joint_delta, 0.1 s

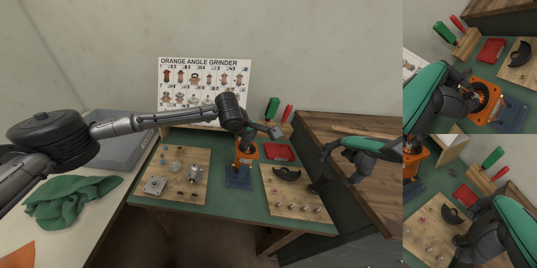R joints 74 115 -64 138 82 -52 30, 378 -365 204, -1 0 -100, 100 4 -1, 60, tips 15 9 125, 24 84 125, 6 84 126, -10 40 66, -22 39 59. L joints 92 14 -85 96 57 -62 46, 491 -156 178, 3 -8 -100, -74 67 -8, 0, tips 18 -37 124, 16 -58 125, 7 -45 63, -10 -43 56, -22 -42 51. Torso joints 225. Base. Head 0 31. Camera 155 0 515, 77 0 -64, 0 -100 0

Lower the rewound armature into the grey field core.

R499501498500499502500501t500500500i500500500m500500500r500500499l500500500 L502501493502499506505500t504478491i504522490r500500499l501501500 B500500500
